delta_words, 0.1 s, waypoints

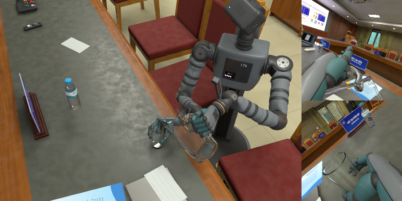R 12 1046 790, -50 34 -80, -85 0 53, 42, tips 14 13 124, 23 69 126, 6 71 126, -10 42 56, -22 42 51. L 120 844 691, -91 39 -16, 1 40 91, 0, tips 54 -100 78, 22 -38 60, 5 -42 54, -12 -44 56, -29 -46 66. Camera 1101, -1 72 70, 100 1 0

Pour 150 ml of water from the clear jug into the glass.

R down 1 away 1 tipaway 0 close 14t504538490i497477493m500477491r500499500l500500500 L left 3 away 4 tipnear 1 ccw 1 tipright 3t501500500i501498499m500497500r500499498l500500499
